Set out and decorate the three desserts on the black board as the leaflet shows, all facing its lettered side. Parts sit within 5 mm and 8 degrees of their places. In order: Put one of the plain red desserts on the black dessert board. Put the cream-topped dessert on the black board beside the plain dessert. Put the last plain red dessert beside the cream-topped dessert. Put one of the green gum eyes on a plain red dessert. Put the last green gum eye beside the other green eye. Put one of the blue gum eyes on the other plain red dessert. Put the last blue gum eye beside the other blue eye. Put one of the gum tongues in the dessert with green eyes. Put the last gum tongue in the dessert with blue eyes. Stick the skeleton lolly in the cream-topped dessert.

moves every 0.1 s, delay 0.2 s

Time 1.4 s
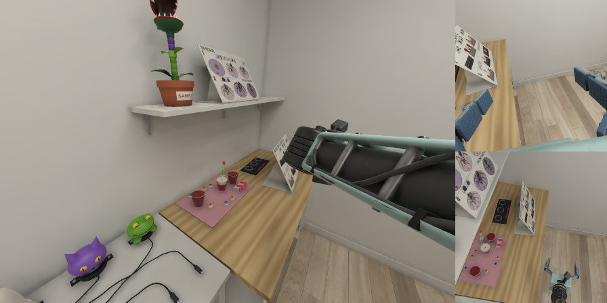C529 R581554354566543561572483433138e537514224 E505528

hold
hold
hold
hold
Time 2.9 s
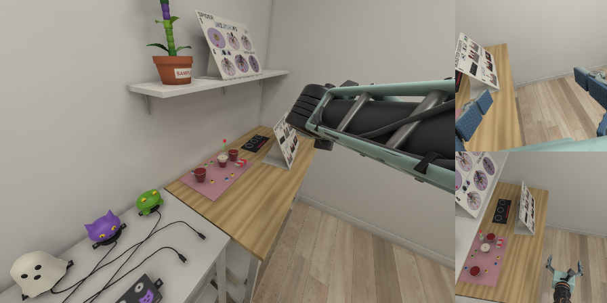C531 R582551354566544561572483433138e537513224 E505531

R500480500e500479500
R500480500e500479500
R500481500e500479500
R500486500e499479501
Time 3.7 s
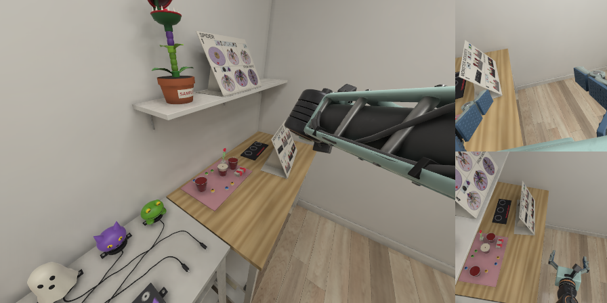C531 R581553354566544561572483433138e537513225 E505531

hold
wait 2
B501498502
B501496504
B502493505
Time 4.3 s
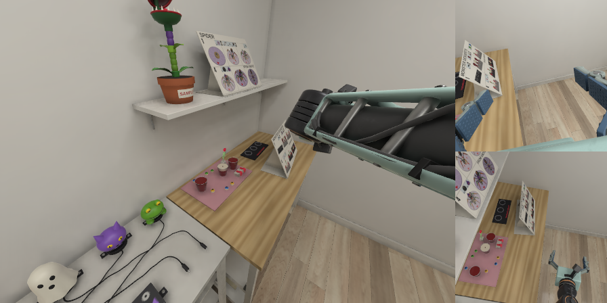C531 R582553354566543561572483433138e537513225 E505531

B503492506
B503490508
B504489510
B504487512
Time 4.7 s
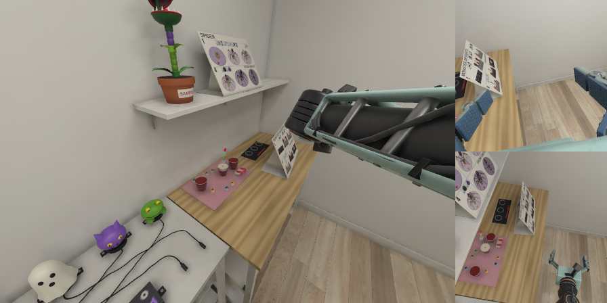C531 R582553354566543561572483433138e537513224 E505531

B505485513
B506483514
B507481516
B507480518
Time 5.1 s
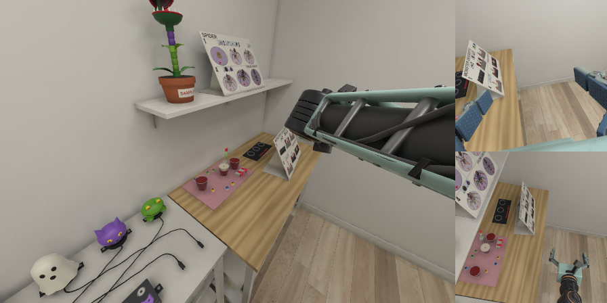C531 R582553354567543561572483433138e537513225 E505531

B507479519
B507477520
B508475521
B509474522
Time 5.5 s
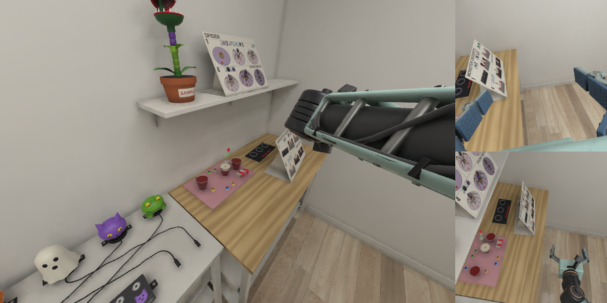C531 R582553354567543561572483433138e538513225 E505531

B510473523
B510472524
B510470526
B511469527
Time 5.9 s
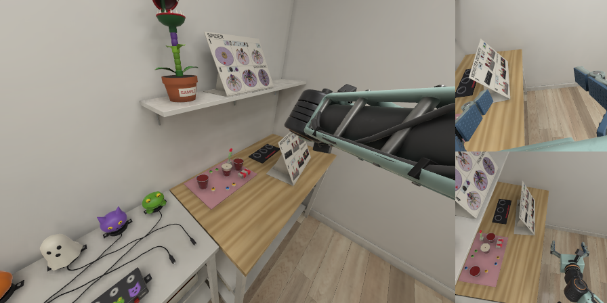C531 R582553354567543561572483433138e537513225 E505531

B511468528
B512467529
B512466530
B512465530
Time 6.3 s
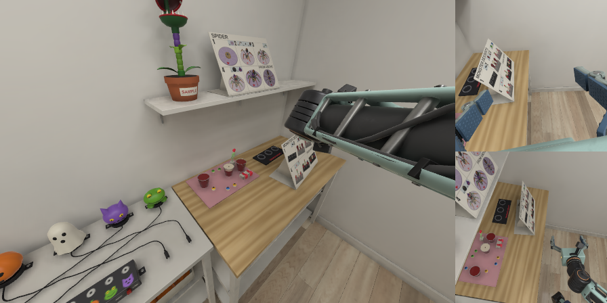C531 R582553354567543561572483433138e539513225 E505531

B513464531
B513463532
B513462533
B514461533
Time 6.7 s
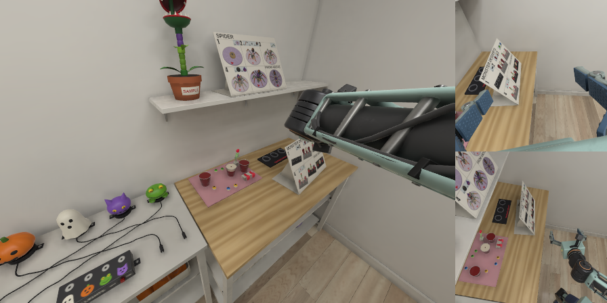C531 R582553354567543561572483433138e539513225 E505531

B514462533
B514461534
B514460535
B514460535
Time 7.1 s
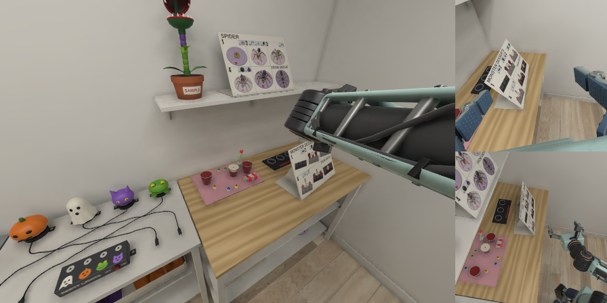C531 R582553354566543561572483433138e539513225 E505531

B514460535
B514460534
B515460535
B515460535
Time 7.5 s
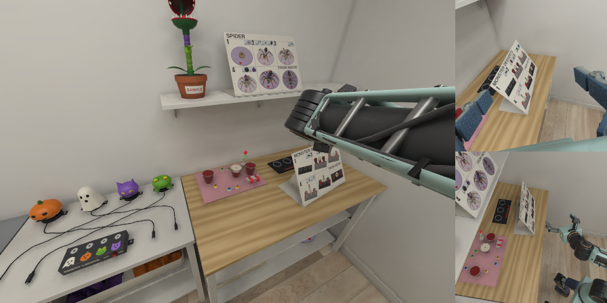C531 R582553354567543561572483433138e539513225 E505531

B515459535
B514459535
B514461534
B514461534
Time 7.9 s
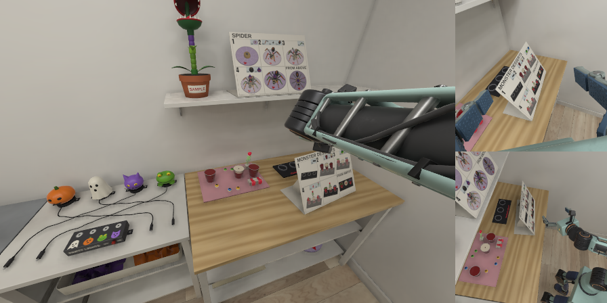C531 R581553354567543561572483433138e539513225 E505531

B514462534
B513462534
B513463532
B513462532
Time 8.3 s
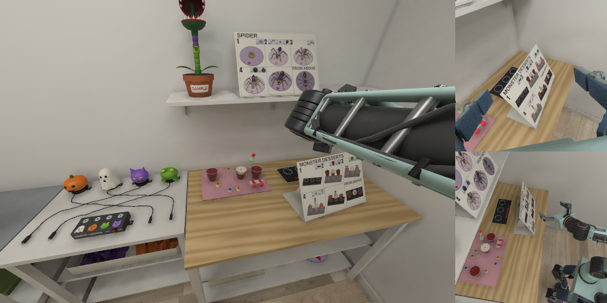C531 R581553354566544561572483433138e536513224 E505531

B513463532
B513464531
B512466530
B511467528
